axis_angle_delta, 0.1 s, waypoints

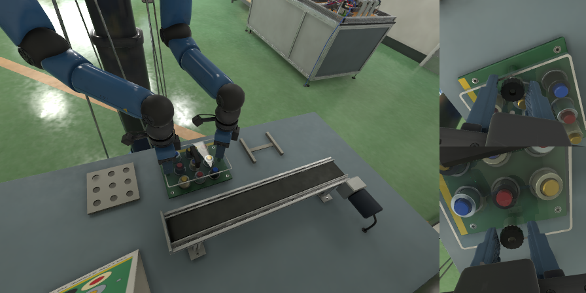R 349 110 72, -1 1 -100, 100 10 0, 36. L 322 299 72, 0 0 -100, 90 -44 0, 36. Base. Camera 729 117 614, -59 26 -76, 27 96 12

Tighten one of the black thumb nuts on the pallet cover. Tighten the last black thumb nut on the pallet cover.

right position: 0.0 0.0 0.0; rotation: 0.00 0.00 1.00 27.0
left position: 0.0 0.0 0.0; rotation: 0.00 0.00 1.00 27.0
base: 0.0 0.0 0.0
